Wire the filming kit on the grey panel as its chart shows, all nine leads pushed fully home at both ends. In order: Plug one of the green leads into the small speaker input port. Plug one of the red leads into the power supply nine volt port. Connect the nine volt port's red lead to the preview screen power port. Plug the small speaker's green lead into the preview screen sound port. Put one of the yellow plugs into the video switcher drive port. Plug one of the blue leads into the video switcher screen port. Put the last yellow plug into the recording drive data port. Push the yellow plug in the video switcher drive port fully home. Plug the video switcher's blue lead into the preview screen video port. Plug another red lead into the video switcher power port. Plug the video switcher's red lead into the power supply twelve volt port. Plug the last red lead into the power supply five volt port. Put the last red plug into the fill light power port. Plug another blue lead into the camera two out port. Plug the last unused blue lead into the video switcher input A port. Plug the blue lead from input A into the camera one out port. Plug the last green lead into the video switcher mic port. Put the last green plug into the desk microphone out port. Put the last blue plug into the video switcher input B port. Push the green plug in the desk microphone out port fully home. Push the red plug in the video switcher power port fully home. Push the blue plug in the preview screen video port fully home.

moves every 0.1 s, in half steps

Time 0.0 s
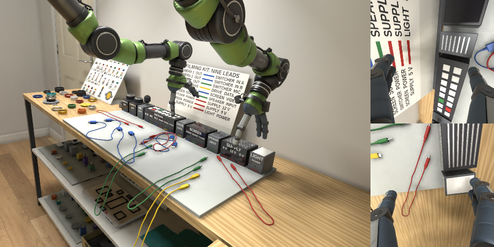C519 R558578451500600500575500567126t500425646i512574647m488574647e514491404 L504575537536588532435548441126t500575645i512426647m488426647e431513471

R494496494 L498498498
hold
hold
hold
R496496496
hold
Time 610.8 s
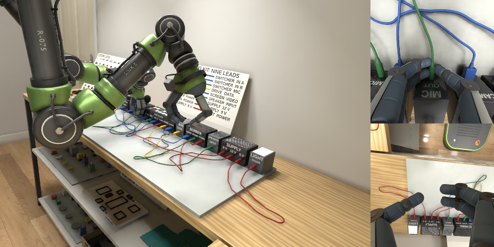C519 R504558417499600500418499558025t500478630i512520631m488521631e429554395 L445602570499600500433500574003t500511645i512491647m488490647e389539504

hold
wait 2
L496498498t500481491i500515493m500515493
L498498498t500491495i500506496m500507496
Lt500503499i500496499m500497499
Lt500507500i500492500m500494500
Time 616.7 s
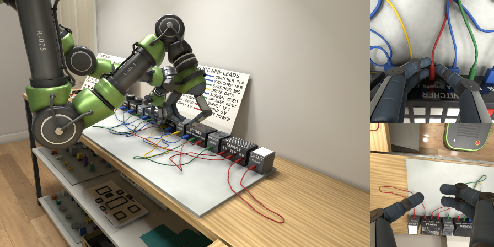C519 R503558416499600500418499558025t500478630i512520631m488521631e429554395 L474602539500600500433500575007t500513646i512490647m488489648e406530495

Lt500498499i500501499m500502499
Lt500489496i500507497m500508497
Lt500481492i500512494m500514494
Lt500477488i500517492m500518491
hold
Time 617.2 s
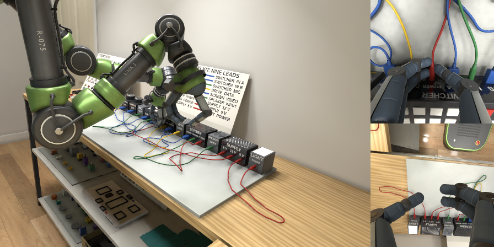C519 R503558416499600500418499558025t500478630i512520631m488521631e429554395 L474602539500600500433500575003t500511645i512491647m488490647e406531495

Lt500479489
L498496500m500517492
L498496502
L502494504
L504494506
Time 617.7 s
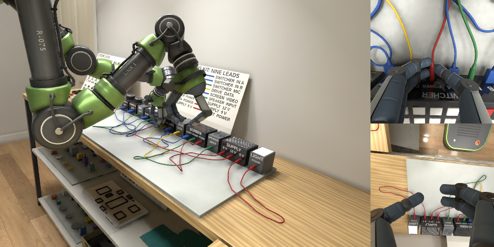C519 R503558416499600500418499558025t500478630i512520631m488521631e429554395 L474602540499600500433500575003t500511645i512491647m488490647e406530495

L506494508
L508494510
L512494512
L513494515
L513494517
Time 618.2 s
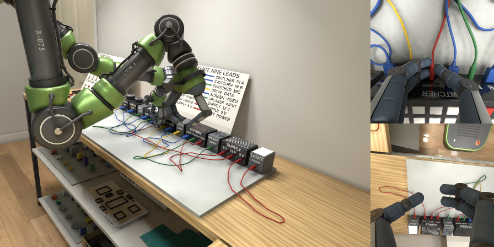C519 R503558416499600500418499558025t500478630i512520631m488521631e429554395 L474602540499600499433500575003t500511645i512491647m488490647e408528496

L515494517502500496500
hold
L510494510
L502496504
L496496498
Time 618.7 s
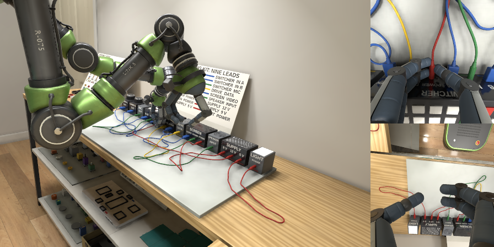C519 R503558416499600500418499558025t500478630i512520631m488521631e429554395 L474602540499600499433500575003t500510645i512491647m488490647e408528496

L494496496
L494496496
hold
L496498496
hold
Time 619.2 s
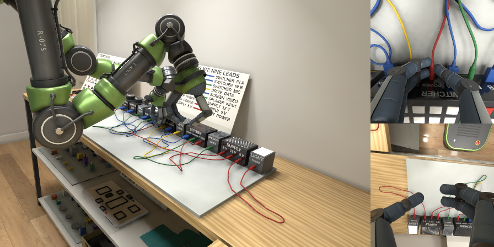C519 R504558417499600500418499558025t500478630i512520631m488521631e429554395 L474602540500600500433500575003t500510645i512491647m488490647e406531495

hold
L496498498
hold
Lt500482491i500514493m500516493
L498498498t500492495i500506496m500507496
L498498500t500503500i500496500m500497499
Lt500507501i500493501m500493500
Lt500507501i500492501m500493500
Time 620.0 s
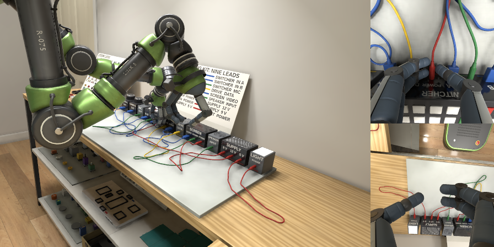C519 R503558416499600500418499558025t500478630i512520631m488521631e429554395 L474602540500600500433500575012t500515645i512486647m488486646e406530495

Lt500506501i500495500
hold
Lm500496501
hold
Lt500504501m500495501
hold
R498500510t500499500i500502500m500501500 L492492496
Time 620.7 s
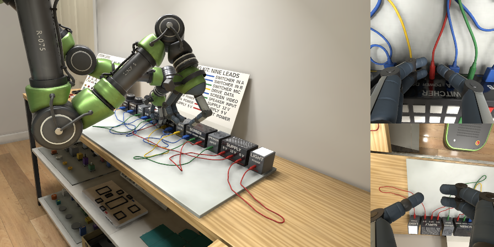C519 R503558416499600500418499558025t500478630i512520631m488521631e429554395 L474602540500600500433500575016t500517645i512483647m488484646e407530495

R497506530502498498500 L486476489t500505501m500495502
R498512556502496496500 L473458479500502500500m500495502
R497520580502496494500 L459444470m500499501
R496528604504496494500 L439434470502506498500t500499500m500502499
R493538626 L417430481502514496500t500497500m500503499
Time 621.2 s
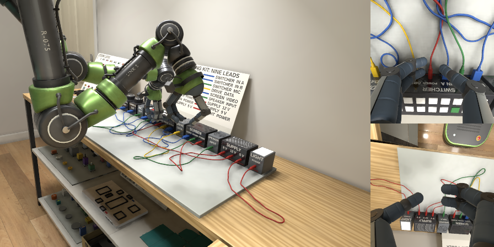C519 R504562429501600501417500556028t500477630i512522631m488522631e430554396 L468593536501600501435500576022t500520646i512483647m488481647e399537492

R493548644504500496500 L394428496504520494500
R492558656504502498500 L375426511504524494500
R494564660504506500500 L361426519506524494500
R494568662502508500500 L351428521506522496500
R494572660502512502500 L345432520506518498500
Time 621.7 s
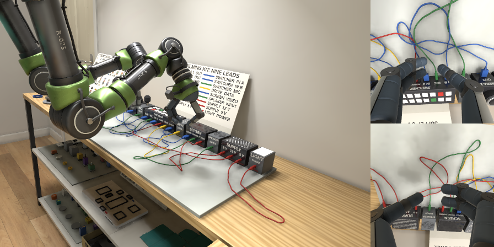C519 R503574459502600502419500558028t500477630i512522631m488522631e436553406 L444579538506600503447500585019t500518646i512483647m488483647e378549486

R494574656500514502500 L341436520504514500500
R497574648500516502500 L339438522
R497572638498516502500 L337438526502506502500
R497568624498516502500 L339440526502502504500
R496564610500516502500 L339444526
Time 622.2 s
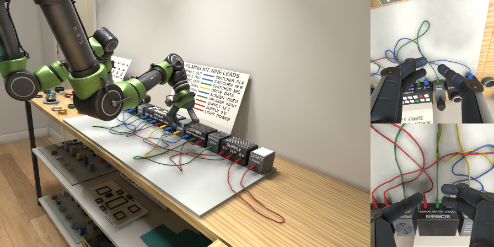C519 R502588487501600500425500566028t500477630i512522631m488522631e444547424 L413567543506600505451499587019t500518646i512483647m488483647e359554480

R495558592500514502500 L345450524500496506500
R495550576500512500500 L353458523498494506500
R494540560500510500500 L367464521496492508500
R496532544 L383472518496492508500
R497522530502504500500 L399478514496492506500
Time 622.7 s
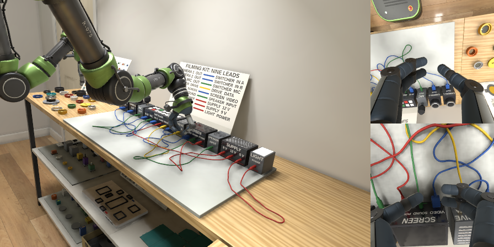C519 R502597501500600499430501572028t500477630i512522631m488522631e448540437 L387560547503600503448499585019t500518646i512483647m488483647e351554476

R497512516 L414482511496492506500
L430486507496492504500
L444488504
L462492503498496504500
hold
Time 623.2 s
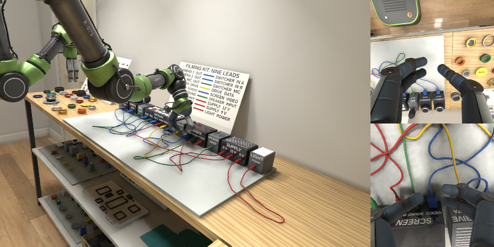C519 R501598503500600500431500572028t500477630i512522631m488522631e449539439 L375558549501600500445500583019t500518646i512483647m488483647e350555475

hold
hold
hold
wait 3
R502500496 L500498496
hold
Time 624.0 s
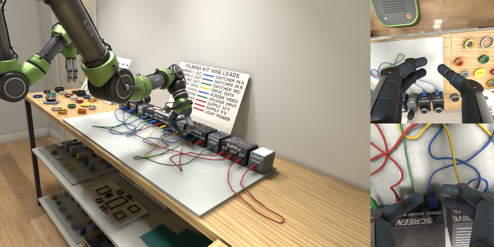C519 R501598502500600500431500572028t500477630i512522631m488522631e449539439 L374558549500600500444500583019t500518646i512483647m488483647e350554475

hold
hold
hold
R508504504
R514512513500502500500
R521518519
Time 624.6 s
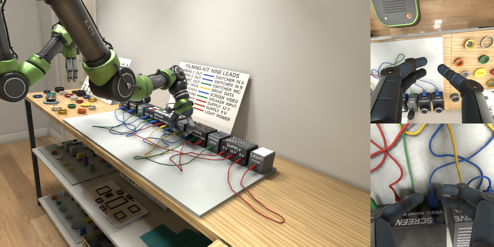C519 R503599504500600500431500572028t500477630i512522631m488522631e450538439 L374558549500600500444500583019t500518646i512483647m488483647e350555475

R521520519
R518514513
hold
hold
hold
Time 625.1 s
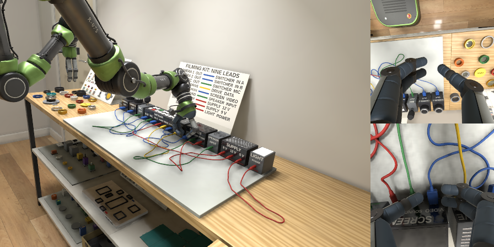C519 R506602506500600500431500573028t500477630i512522631m488522631e452535443 L374558549500600500444500583019t500518646i512483647m488483647e350555475

hold
hold
R500506500500498500500
R502514500500496500500
R502518500500494500500
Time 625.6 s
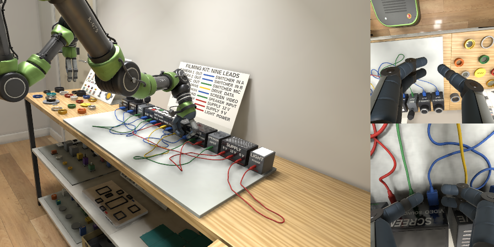C519 R506603506500600500430500572028t500477630i512522631m488522631e452535443 L374558549500600500444500583019t500518646i512483647m488483647e350555475

R504520500500494500500
R502514500
hold
hold
hold
Rt500504501i500495500m500496500
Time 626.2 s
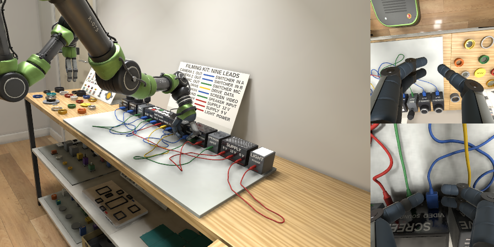C519 R506605506500600500429500570027t500478629i512522631m488521631e453534444 L374558549500600500444500583019t500518646i512483647m488483647e350554475

Rt500505500m500495500
Rt500505500i500495500m500495500
Rt500505500i500494500m500495500
Rt500503500i500494500m500495500
Rt500499500i500494500m500500499
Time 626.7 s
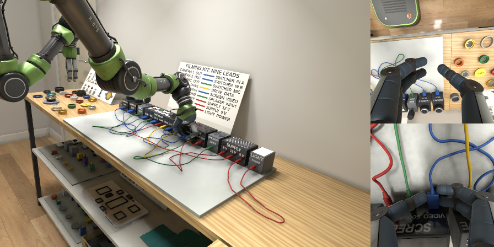C519 R506606506500600500429500570015t500484630i512514631m488516631e453534444 L374558549500600500444500583019t500518646i512483647m488483647e350555475

Rt500501499i500499499m500499499
Rt500506497i500498498m500496498
Rt500510495i500496497m500492497
hold
Ri500496498
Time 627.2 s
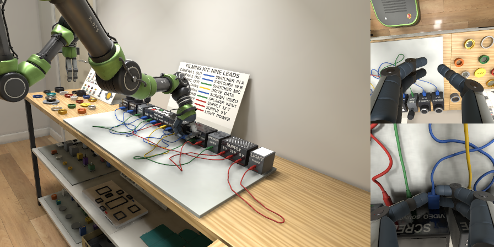C519 R506606506500600500429500570011t500486629i512512630m488516631e453534444 L374558549500600500444500583019t500518646i512483647m488483647e350555475

Ri500495498
R500496500t500507496
R502496502
R506494504i500495497m500492496
R508494506t500508495m500491496
R510494508t500509495i500494497
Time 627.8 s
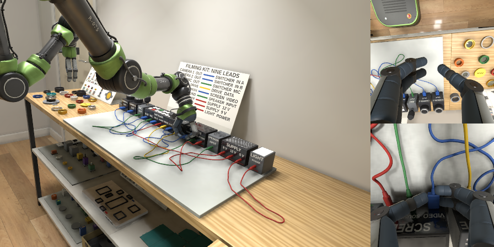C519 R506605507500600499429500570011t500486628i512512630m488516631e453533445 L374558549500600500444500583019t500518646i512483647m488483647e350554475

R514494513t500510494i500493497m500490495
R516496513
hold
R512494510
R506494504
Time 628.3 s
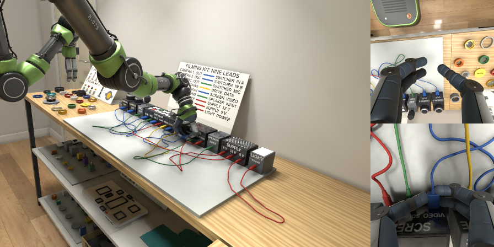C519 R507606507500600499429500570010t500486628i512511630m488516631e454532446 L374558549500600500444500583019t500518646i512483647m488483647e350554475

R498494498
R494496496
R492496494
hold
hold
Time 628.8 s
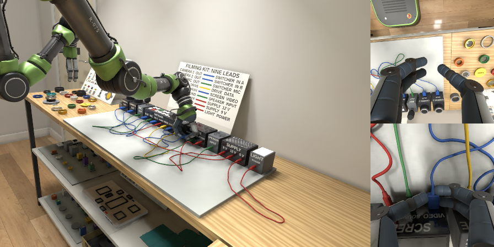C519 R506606507500600500429500570010t500486629i512511630m488516631e453534444 L375558549500600500444500583019t500518646i512483647m488483647e350554475

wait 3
R496498496
hold
Rt500506496i500498498m500494497
R498498498t500498499i500504500m500500499
Rt500493501i500509501m500504500
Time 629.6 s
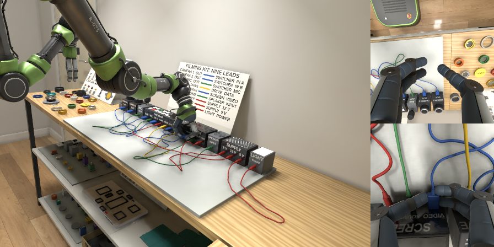C519 R506605507500600500429500570012t500485628i512512630m488517631e453534444 L374558549500600500444500583019t500518646i512483647m488483647e350555475

Rt500493501i500509501m500504500
Rt500494501m500504500
Rt500498500m500502500
hold
hold
hold
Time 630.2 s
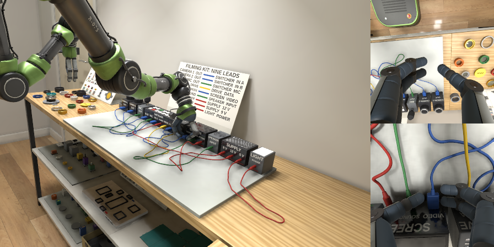C519 R506605507500600500429500570025t500479629i512521631m488520631e453534444 L374558549500600500444500583019t500518646i512483647m488483647e350554475

R492482490t500500501i500499500
R485464483
R469444473
R457432468502500500500
R455418484504500498500
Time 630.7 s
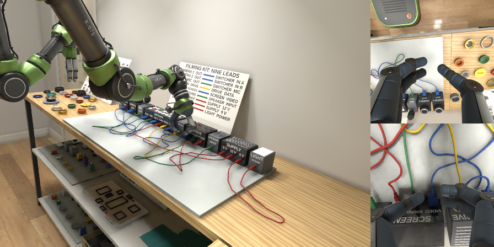C519 R502597503500600500429500570025t500479630i512520631m488521631e450538439 L374558549500600500444500583019t500518646i512483647m488483647e350555475

R462410509
R480420541502502498500
R500440564
R515464575498504502500
R525478573
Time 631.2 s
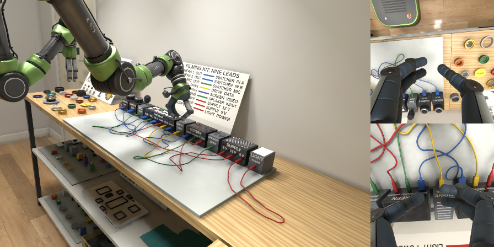C519 R500585512501600501430500571025t500479630i512520631m488521631e449535444 L374558549500600500444500583019t500518646i512483647m488483647e350554475

R524488561498504502500
R518492547
R511496526
R506496512
hold
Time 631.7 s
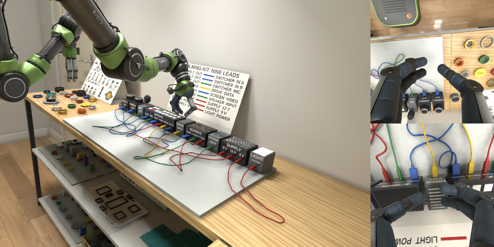C519 R503584520500600500431500572025t500479630i512520631m488521631e454526454 L374558549500600500444500583019t500518646i512483647m488483647e350555475

hold
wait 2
R493494482502498500500t500492500i500508500m500507500
R483490465504496498500
R470484441508492494500
R461478423510488492500
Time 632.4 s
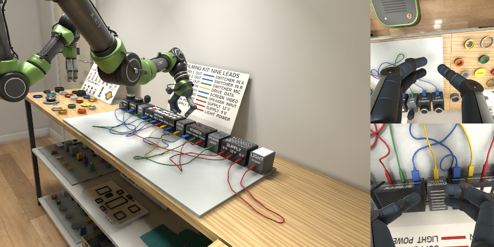C519 R501583517501600502429499571038t500471630i512527631m488527631e451531449 L374558549500600500444500583019t500518646i512483647m488483647e350555475

R453470404512486490500
R452464388512482488500
R467454375510480488500
R485446365508476490500
R503442356504476492500
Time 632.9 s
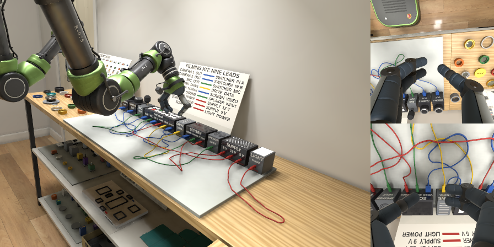C519 R494576496508599511421499562040t500471630i512528631m488528631e441547427 L374558549500600500444500583019t500518646i512483647m488483647e350554475

R512442350502478496500
R516444344498482498500
R516448342496488498500
R518452339492492500500
R518456339492496502500
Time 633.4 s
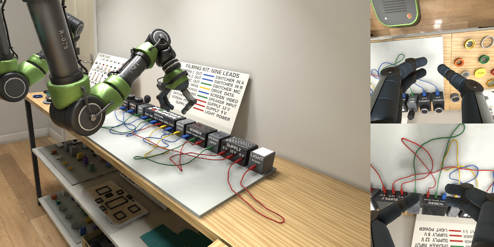C519 R497565467508599512415501552040t500471630i512528631m488528631e435553408 L374558549500600500444500583019t500518646i512483647m488483647e350554475

R520460341490498504500
R520466343490502504500
R517472353488504506500
R517478363488506506500
R514484378490508508500
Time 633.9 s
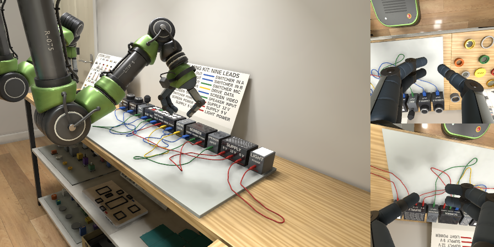C519 R501559438505600506415501553040t500471630i512528631m488528631e430554397 L374558549500600500444500583019t500518646i512483647m488483647e350554475

R512490394492510508500
R509494410492510508500
R507496424492508508500
R506498440494506506500
R504498454496504504500
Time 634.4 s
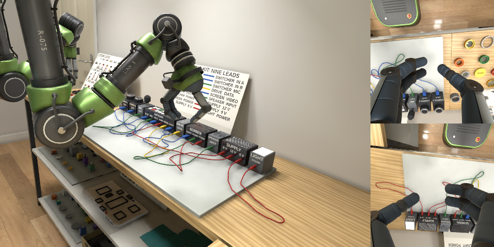C519 R503557420500600501418499557040t500471630i512528631m488528631e429554395 L374558549500600500444500583019t500518646i512483647m488483647e350554475

hold
R499498484498502500500
hold
hold
hold
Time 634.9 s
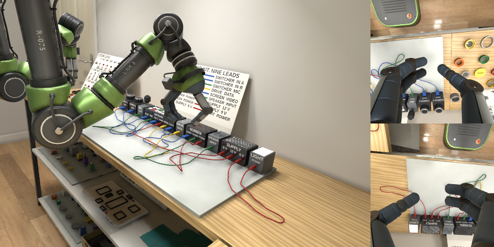C519 R503557417500600500419500558040t500471630i512528631m488528631e429554395 L374558549500600500444500583019t500518646i512483647m488483647e350554475

hold
hold
hold
hold
hold
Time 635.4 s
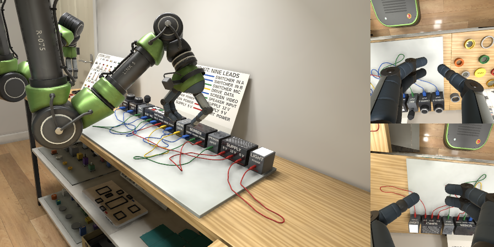C519 R503557417500600500419500558040t500471630i512528631m488528631e429554395 L374558549500600500444500583019t500518646i512483647m488483647e350554475

hold
hold
hold
hold
hold
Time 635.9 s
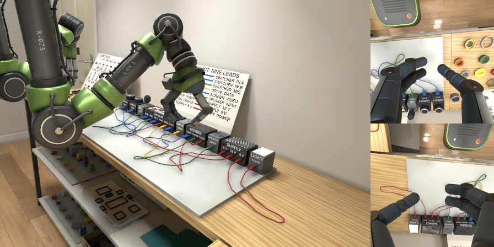C519 R503557417500600500419500558040t500471630i512528631m488528631e429554395 L374558549500600500444500583019t500518646i512483647m488483647e350554475

done
